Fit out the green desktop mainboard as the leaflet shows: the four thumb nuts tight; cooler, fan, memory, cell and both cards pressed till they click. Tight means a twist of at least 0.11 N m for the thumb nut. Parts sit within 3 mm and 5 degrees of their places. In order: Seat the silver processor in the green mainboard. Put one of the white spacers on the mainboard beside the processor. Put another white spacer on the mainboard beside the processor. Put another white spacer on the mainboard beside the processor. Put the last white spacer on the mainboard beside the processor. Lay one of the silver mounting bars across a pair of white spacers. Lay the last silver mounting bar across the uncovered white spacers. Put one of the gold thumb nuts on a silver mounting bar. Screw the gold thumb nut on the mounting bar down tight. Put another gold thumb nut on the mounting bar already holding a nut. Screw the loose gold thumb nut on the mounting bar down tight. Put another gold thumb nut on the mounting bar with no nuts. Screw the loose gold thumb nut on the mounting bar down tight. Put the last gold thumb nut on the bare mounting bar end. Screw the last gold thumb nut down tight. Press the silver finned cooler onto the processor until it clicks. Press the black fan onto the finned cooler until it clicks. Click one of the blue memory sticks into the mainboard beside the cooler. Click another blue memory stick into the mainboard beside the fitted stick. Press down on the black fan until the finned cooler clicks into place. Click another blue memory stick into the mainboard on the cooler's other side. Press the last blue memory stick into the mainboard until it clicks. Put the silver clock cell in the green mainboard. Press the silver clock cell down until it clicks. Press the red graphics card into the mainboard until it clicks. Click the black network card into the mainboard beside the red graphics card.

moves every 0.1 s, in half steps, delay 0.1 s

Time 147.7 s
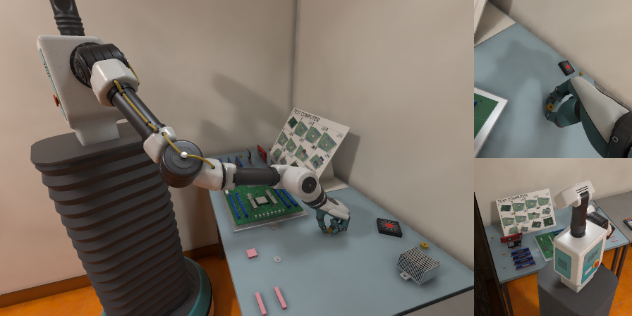C524 R566624377504600501599496511012t515531625i524558627m506559626r490540566l479539560e462556366

Rt501511497i499494498m500497498r500500498l500500498
Rt502517495i499492498m500496497r500500497
Rm500495498r500500497l501500497
Ri498491497m500494497r500500497
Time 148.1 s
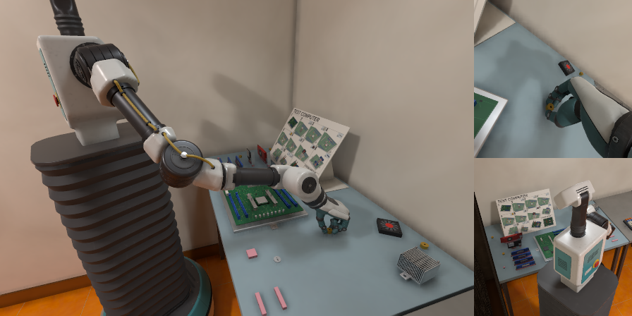C524 R566624377504600501599496511010t515533624i524558626m506559625r490540564l479539558e462556366

Rr500500497l501501498
Rm499493497r500500497l500500498
Rr500500497l500500498
Rt503515495l500500498
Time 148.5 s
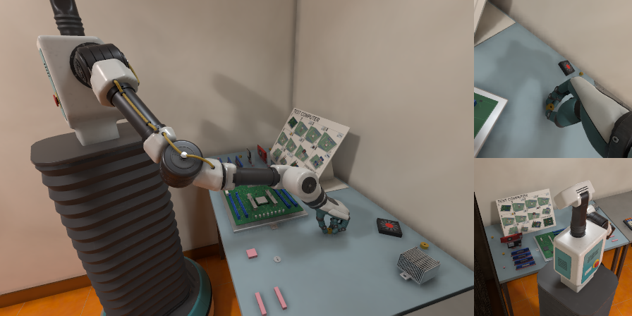C524 R566624377504600501599496511009t514533624i524557626m506558625r490540560l479540555e462556366

Rr500501497l500501498
R495488504i498491497l500501498
R492474506500498500500
R481464511500486500500
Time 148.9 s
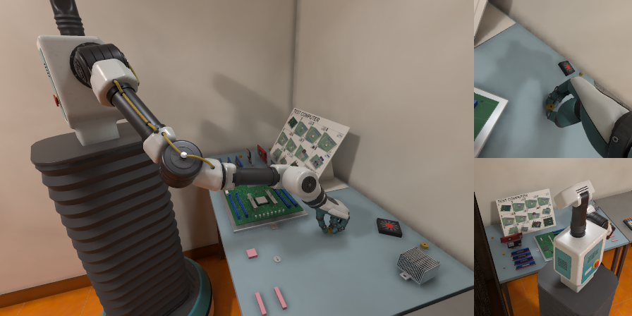C524 R565623377504600501599496511009t514534624i525557626m506558625r490541557l479541552e462556366

R465462524500466500500r500501499l500501499
R448468536500448500500
R440472542500440500500
R438476543500440500500t504514495i497490496r499501499
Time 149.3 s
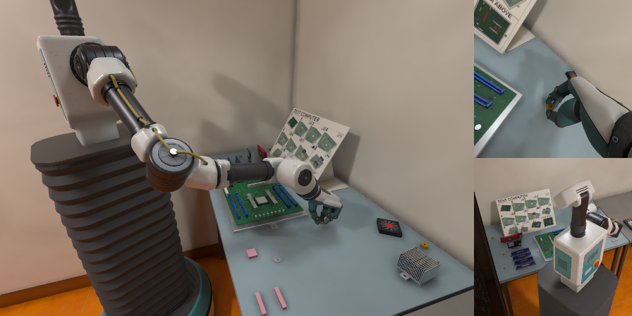C524 R559617382504600501594496534008t514534624i525557626m506558625r490542557l478542551e458551355

R439476545500440500500
R441476544501440502500
R441476544501440502500
R439476545501440502500
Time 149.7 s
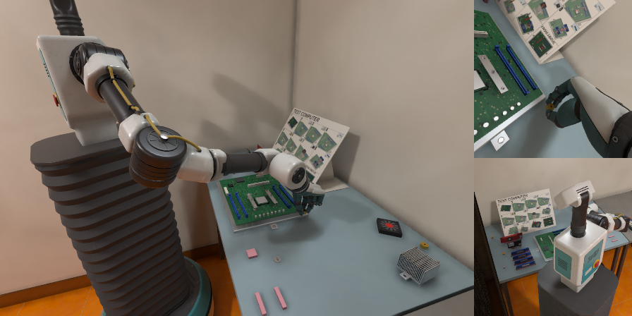C524 R547613390503600502573496568008t514534624i524557626m506558625r490542556l478542551e457541345

R439476545501442502500
R439476545501440502500
R441478544500440500500
R439480545502440499500
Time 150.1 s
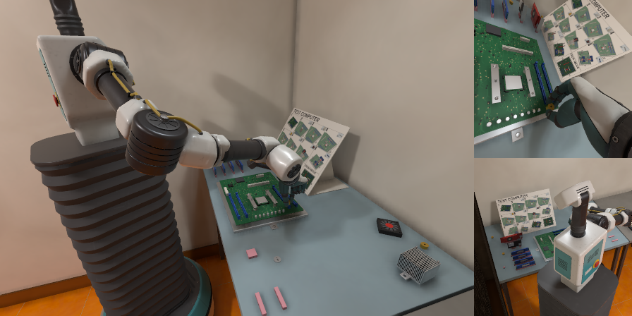C524 R536610399501600503541497591008t514534624i524557626m506558625r490542556l478542551e460532341

R439480545500440500500
R439484545501440502500
R440488546501440502500
R439492545501440502500
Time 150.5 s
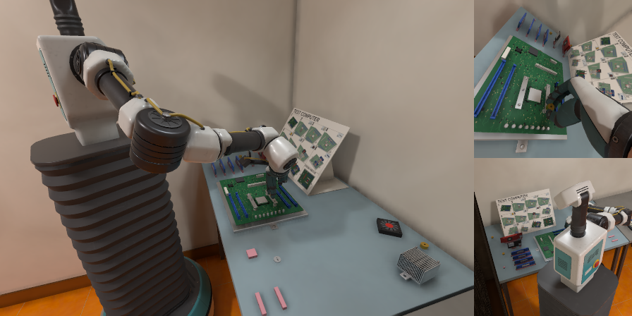C524 R524607407501600503502497600008t514534624i524557626m506558625r490542556l478542551e461532342

R439494545500440500500
R437496545500440500500
R440498546500442500500
R447504541501448502500
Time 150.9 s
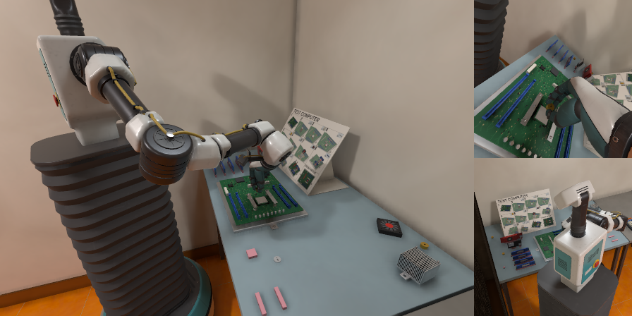C524 R512606416499600503462497593008t514534623i524557626m506558625r490542556l478542551e460541348

R461512530499462503500
R474514519498476501500
hold
R495500503500496500500
